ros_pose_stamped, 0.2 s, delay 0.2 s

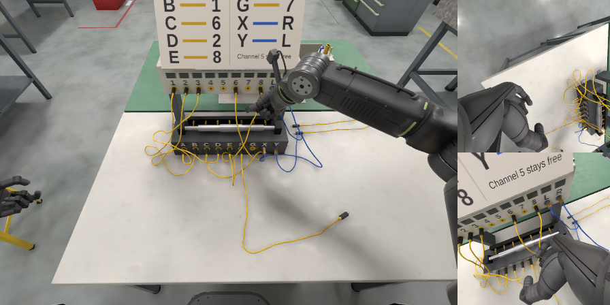R 577 -55 271, -3 80 -60, 69 -42 -59, 23, tips 13 14 91, 13 64 92, 5 37 63, -8 34 56, -18 32 50. L 360 440 237, 36 -92 -16, 0 -17 99, 23, tips 14 -15 91, 14 -64 92, 6 -37 62, -8 -34 55, -18 -33 50. Base. Head 0 53. Camera 128 2 675, 61 0 -80, 0 -100 0
right_pose: {position: {x: 0.5775, y: -0.0553, z: 0.2712}, orientation: {x: -0.830, y: -0.337, z: -0.152, w: 0.418}}
right_gripper: {position: 0.0234}
right_thumb: {thumb_x: 0.0135, thumb_y: 0.0144, thumb_z: 0.0909}
right_index: {index_x: 0.0133, index_y: 0.0642, index_z: 0.0916}
right_middle: {middle_x: 0.0053, middle_y: 0.0366, middle_z: 0.0628}
right_ring: {ring_x: -0.0085, ring_y: 0.0339, ring_z: 0.0555}
right_little: {little_x: -0.0178, little_y: 0.0325, little_z: 0.0499}
left_pose: {position: {x: 0.3603, y: 0.4398, z: 0.2372}, orientation: {x: 0.752, y: 0.116, z: 0.141, w: 0.633}}
left_gripper: {position: 0.0232}
left_thumb: {thumb_x: 0.0136, thumb_y: -0.0145, thumb_z: 0.0907}
left_index: {index_x: 0.0135, index_y: -0.0639, index_z: 0.0915}
left_middle: {middle_x: 0.0055, middle_y: -0.0367, middle_z: 0.0622}
left_ring: {ring_x: -0.0084, ring_y: -0.0341, ring_z: 0.0551}
left_little: {little_x: -0.0180, little_y: -0.0331, little_z: 0.0501}
base: {forward: 0.0000, left: 0.0000, turn_left: 0.000}
head: {pan: -0.002, tilt: 0.919}

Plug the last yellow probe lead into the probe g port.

right_pose: {position: {x: 0.5760, y: -0.0539, z: 0.2719}, orientation: {x: -0.830, y: -0.336, z: -0.152, w: 0.419}}
right_gripper: {position: 0.0233}
right_thumb: {thumb_x: 0.0128, thumb_y: 0.0137, thumb_z: 0.0908}
right_index: {index_x: 0.0133, index_y: 0.0645, index_z: 0.0916}
right_middle: {middle_x: 0.0055, middle_y: 0.0364, middle_z: 0.0623}
right_ring: {ring_x: -0.0085, ring_y: 0.0338, ring_z: 0.0548}
right_little: {little_x: -0.0172, little_y: 0.0325, little_z: 0.0493}
left_pose: {position: {x: 0.3591, y: 0.4412, z: 0.2370}, orientation: {x: 0.752, y: 0.116, z: 0.141, w: 0.634}}
left_gripper: {position: 0.0237}
left_thumb: {thumb_x: 0.0132, thumb_y: -0.0137, thumb_z: 0.0914}
left_index: {index_x: 0.0135, index_y: -0.0643, index_z: 0.0915}
left_middle: {middle_x: 0.0055, middle_y: -0.0367, middle_z: 0.0623}
left_ring: {ring_x: -0.0086, ring_y: -0.0342, ring_z: 0.0543}
left_little: {little_x: -0.0178, little_y: -0.0331, little_z: 0.0496}
base: {forward: 0.0176, left: -0.0361, turn_left: 0.002}
